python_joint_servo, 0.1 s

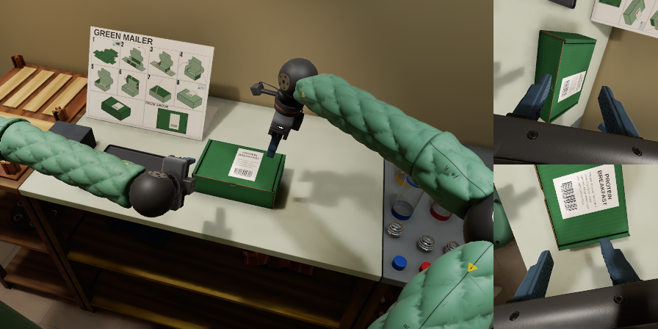R joints 125 34 -116 93 -55 76 -42, 808 -109 204, -1 18 -98, 100 4 0, 60. L joints 104 40 -88 136 50 -97 6, 654 66 180, 82 3 -57, 57 3 82, 60. Torso joints 462. Base. Camera 44 -240 896, 68 18 -71, 29 -96 4
right.servo_j([2.187, 0.588, -2.026, 1.631, -0.962, 1.331, -0.733])
right.gripper.move(0.060)
left.servo_j([1.812, 0.692, -1.539, 2.381, 0.867, -1.699, 0.102])
left.gripper.move(0.060)
torso.move(0.462)
base.move(0.000, 0.000, 0.000)

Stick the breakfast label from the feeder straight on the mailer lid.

finish()
